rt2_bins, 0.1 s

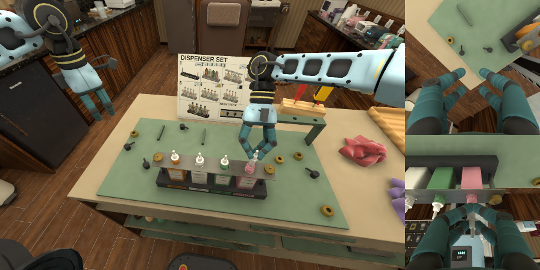R 402 -98 193, -60 -1 -80, 1 -100 1, 0, tips 19 -4 130, 19 6 130, -19 10 131, -19 -12 131. L 446 347 259, 0 0 -100, -65 -76 0, 23, tips 19 19 131, 19 -20 131, -19 -20 131, -19 20 131. Base. Camera 132 12 548, 66 9 -74, 13 -99 0

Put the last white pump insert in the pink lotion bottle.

0 128 128 126 128 128 128 255 128 128 128 128 128 128 128 128 128 128 128 128 128 128 128 128 128 128 203 128 128 128 128 128 128 128 128 128 128 128 128 128 128 128
